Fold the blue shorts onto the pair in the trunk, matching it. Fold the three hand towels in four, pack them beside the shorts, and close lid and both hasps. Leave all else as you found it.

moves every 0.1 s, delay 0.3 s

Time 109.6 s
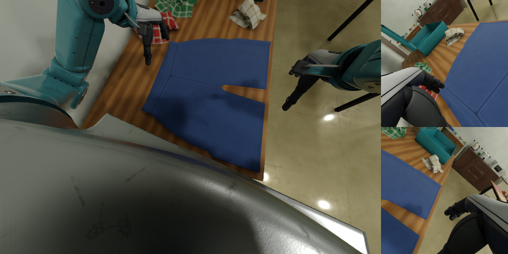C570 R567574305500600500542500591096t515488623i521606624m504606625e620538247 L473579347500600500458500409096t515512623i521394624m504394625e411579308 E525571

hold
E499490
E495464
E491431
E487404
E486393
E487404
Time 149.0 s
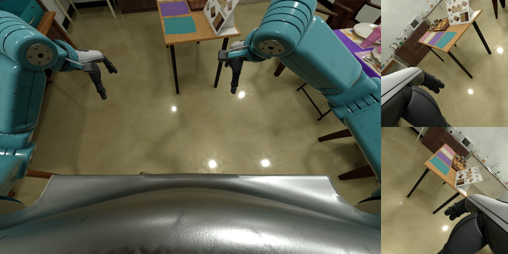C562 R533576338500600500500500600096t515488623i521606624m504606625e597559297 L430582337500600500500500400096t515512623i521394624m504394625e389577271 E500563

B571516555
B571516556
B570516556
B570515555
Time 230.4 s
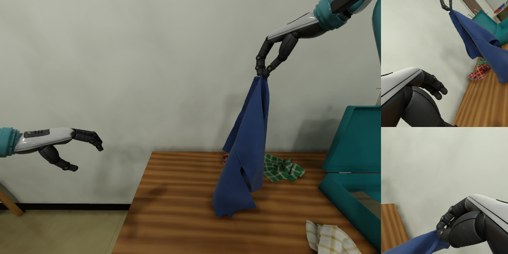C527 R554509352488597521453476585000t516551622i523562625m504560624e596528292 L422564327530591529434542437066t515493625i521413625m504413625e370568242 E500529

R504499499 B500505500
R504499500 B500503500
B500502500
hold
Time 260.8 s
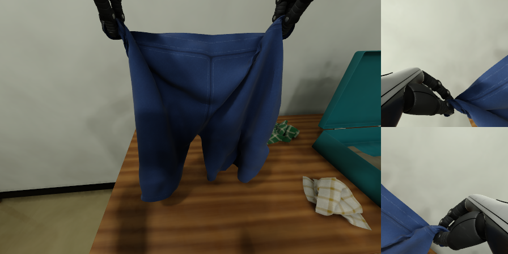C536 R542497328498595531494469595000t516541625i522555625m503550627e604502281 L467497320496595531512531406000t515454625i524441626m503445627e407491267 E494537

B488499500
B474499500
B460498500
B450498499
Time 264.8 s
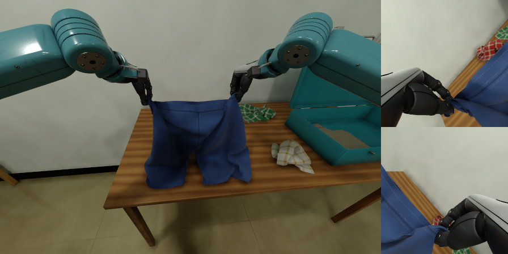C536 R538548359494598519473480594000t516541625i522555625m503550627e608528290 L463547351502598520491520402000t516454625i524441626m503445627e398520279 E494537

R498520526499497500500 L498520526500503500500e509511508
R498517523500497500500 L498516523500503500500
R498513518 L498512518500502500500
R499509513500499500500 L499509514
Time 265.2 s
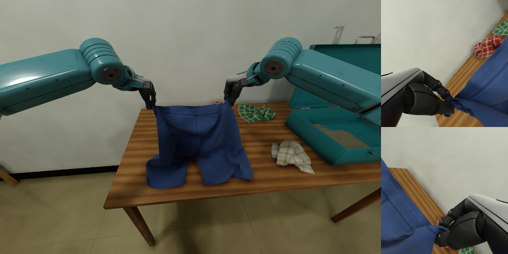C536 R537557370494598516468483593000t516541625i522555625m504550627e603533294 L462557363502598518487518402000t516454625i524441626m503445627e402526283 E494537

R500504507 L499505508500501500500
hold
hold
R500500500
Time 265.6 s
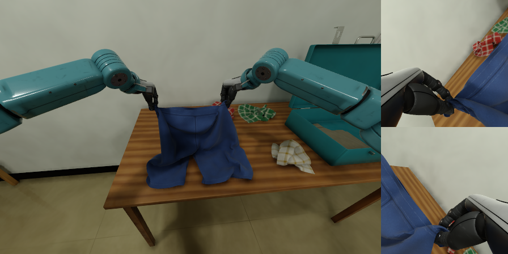C536 R537563377494599516465483592000t516541625i522555625m504550627e599535297 L461563370503598517484517403000t516454625i524441626m503445627e405529285 E494537

hold
hold
R500499498 L500499498 B501500500
R500499497 L500499497 B503500500
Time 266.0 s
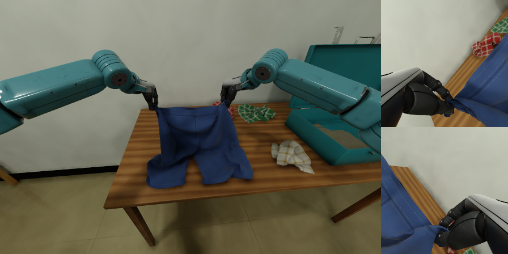C536 R537563377494599516465483592000t516541625i522555625m504550627e598536297 L461563370503598517484517403000t516454625i524441626m503445627e405530286 E494537

R500499496e503496498 L499500496 B504499500
R500500496 L499500495 B505499500
R500500494 L499500493 B506499500
R499500492 L499499493 B507499500
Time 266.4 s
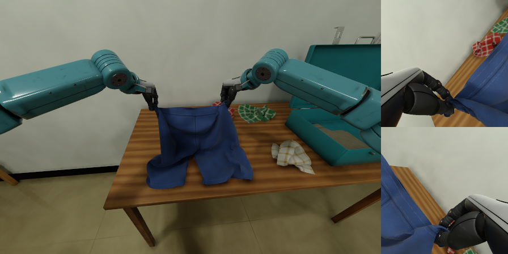C536 R537563377494599516465483592000t516541625i522555625m504550627e599536296 L461563369503598517484517403000t516454625i524441626m503445627e405529285 E494537

R499500491 L499500492 B508499500
R500500490 L500500490 B509498500
R499500489 L499500488 B510498500
R499500488 L499500488 B511498500
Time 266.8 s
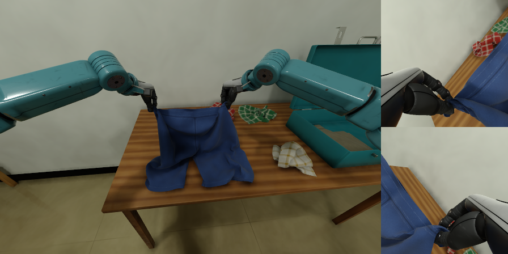C536 R536563374494598516465483592000t516541625i522555625m504550627e600535295 L461563366503598517484517403000t516454625i524441626m503445627e403530284 E494537

R499500487 L499500487 B512498500
R499500486 L499499486 B513498500
R499500485 L499499485 B514498500
R499499484 L498500484e491496493 B515497500
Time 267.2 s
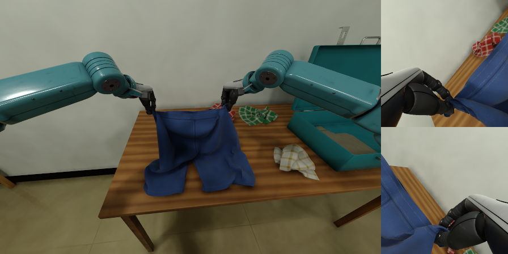C536 R536563369494598516465483592000t516541625i522555625m504550627e603535293 L460563362503598517484518403000t516454625i524441626m503445627e400530282 E494537

R499500484 L498500484 B515497500
R499500483 L499500483 B515497499
R498500482 L499500482 B516497499
R499499483 L499500482 B516497500
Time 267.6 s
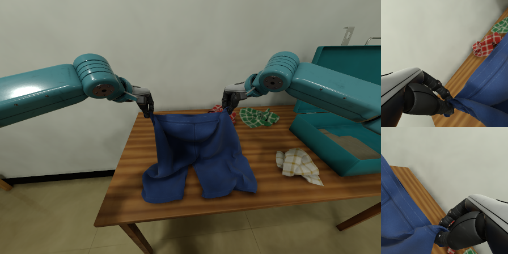C536 R536563363494598516465483592000t516541625i522555625m504550627e606535291 L460563355503598518484518403000t516454625i524441626m503445627e396529279 E494537

R499500483 L499500483 B516498500
R499500482e508496493 L498500482 B517498500
R498499481 L498500481 B517497500
R498500482 L499500482 B517497500
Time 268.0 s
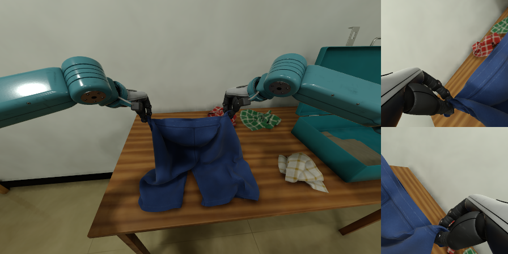C536 R535563355494598516465483592000t516541625i522555625m503550627e608535289 L459563348503598517484518403000t516454625i524441626m503445627e392529276 E494537

R499500482 L499500482 B516497500
R499499482 L498499482 B516497500
R499499483 L498499483 B516497500
R499500484 L499500483e494496493 B516497500
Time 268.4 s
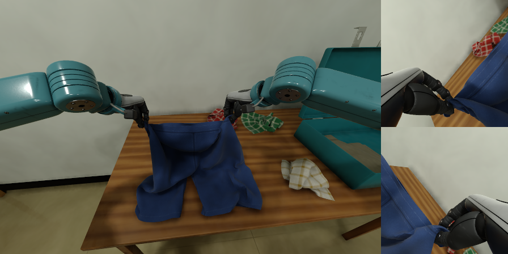C536 R534563348494598516465483592000t516541625i522555625m503550627e611534286 L459563340503598517484518403000t516454625i524441626m503445627e389529273 E494537

R499500484 L499500484 B515497500
R499500484 L499499484 B514498500
R499499485 L499500485 B513498500
R499500486 L498500486500499500500 B513498500
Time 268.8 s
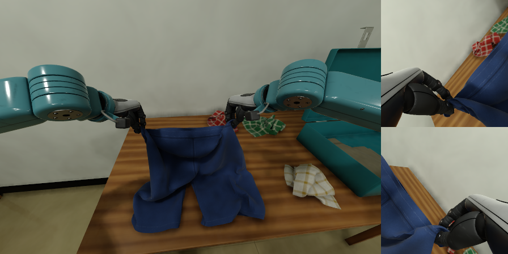C536 R534563340494598516465483592000t516541625i522555625m503550627e613534284 L458563333503598518484518403000t516454625i524441626m503445627e386528270 E494537

R499500487 L499500487 B512498499
R499500488 L500500488 B511498499
R499499489 L499500489 B510498500
R499500490 L499499490 B510498500
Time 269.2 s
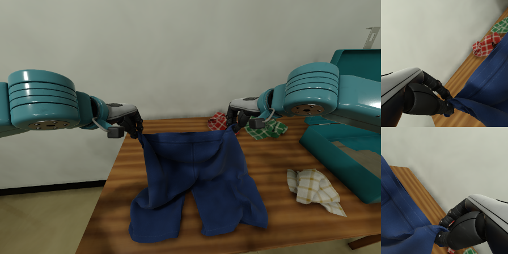C536 R534563334494598516465483592000t516541625i522555625m503550627e614534283 L458562326503598518485518403000t516454625i524441626m503445627e384528268 E494537

R499500491 L499500491 B509499500
R500500492 L499500492499500500500 B507499500
R500499493500499500500 L499500493 B505499500
R500499494 L500499495 B504499500
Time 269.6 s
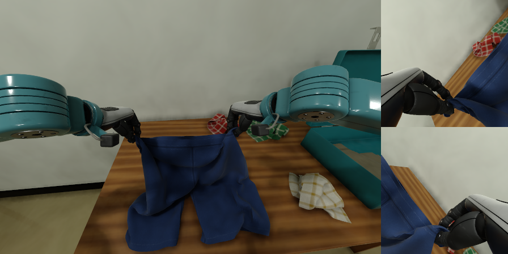C536 R533563330494598516465483592000t516541625i522555625m503550627e615534283 L458562322503598518485518403000t516454625i524441626m503445627e383528266 E494537

R500500497 L500500497 B504499500
R500501498 L500500498
R500500499
hold
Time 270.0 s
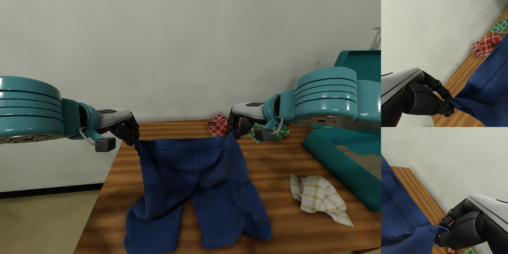C536 R533563327494598516464483592000t516541625i522555625m503550627e616534282 L457562320503599517485517403000t516454625i524441626m503445627e382528266 E494537

hold
hold
hold
R500506505500498500500 L499505505500502500500
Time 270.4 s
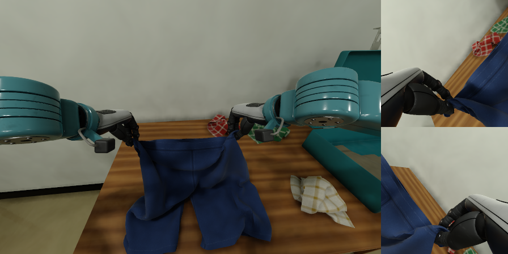C536 R533563327494598516464483592000t516541625i522555625m503550627e616534283 L457562319503599517485517403000t516454625i524441626m503445627e382528266 E494537

R499512511500495500500 L499512511499505500500
R498519518499493499500 L498520518499507501500
R498524523499491499500 L497524522499509501500
R498526525499490499500 L497526524499510500500
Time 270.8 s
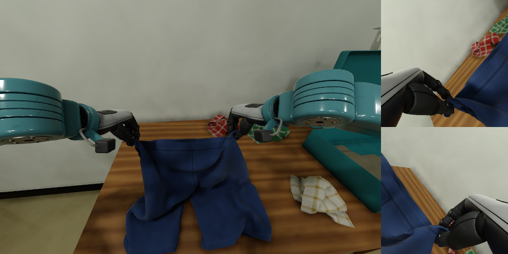C536 R533564328494599516463483591000t516541625i522555625m503550627e616534283 L457564321503599517483517403000t516454625i524441626m503445627e382528266 E494537

R498526524499490500500 L497526525499510500500
R498526524499490500500 L497526524500509500500
R498527524500490500500 L497526524500509500500
R497526524500491499500 L497526524499510501500e505509506
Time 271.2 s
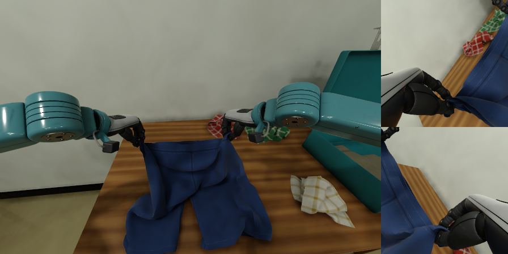C536 R532574338493599513451485586000t516541625i522555625m504550627e615539283 L456574330504599514470515406000t516454625i524441626m503445627e381534266 E494537

R498526524499491499500 L497526524499510501500e507507508
R498526525499490500500 L497526524499510500500e508509509
R498526524500490500500 L497527524499510500500e509511510
R498526524500490499500 L497526525500510500500e512511512
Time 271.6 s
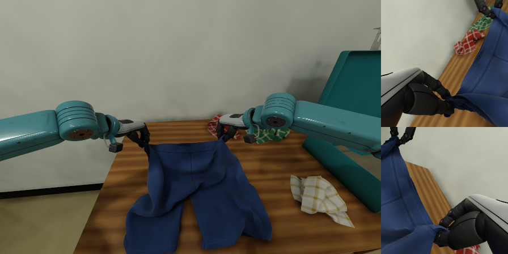C536 R531585348493599511439487578000t516541625i522555625m504550627e613544286 L455585340505599512457513411000t516454625i524441626m503445627e383539268 E494537

R498526524499490499500 L498526524500510501500
R497525525499491499500 L498525524500509501500
R497526524500491499500 L497526524499509501500
R498526524500490499500 L497526524499510500500
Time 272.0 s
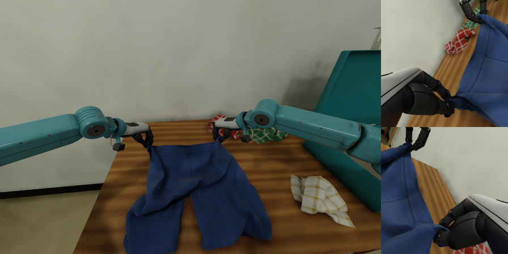C536 R530596358492599508428489569000t517542625i522555625m504549627e607548290 L454596350506599510444512418000t516454625i524441626m503445627e387543273 E494537

R498526524500490499500 L498525524500510500500
R498523522500491499500 L497523522500509501500
R498520519500492499500 L497520520500508501500
R499516515500494500500 L498516515500506501500
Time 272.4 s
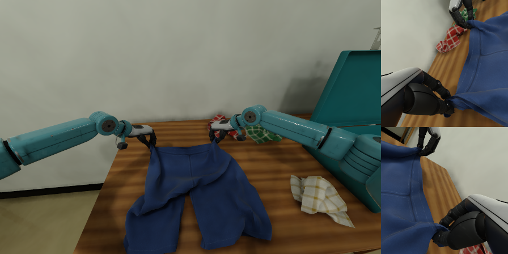C536 R529607368492600506419490558000t517542625i522555625m504549627e598554296 L453607360507600507433510426000t516454625i524441626m503446627e395550279 E494537

R499512511500496500500 L499512511500504501500
R500506506 L499506506
R500501502
L500500500
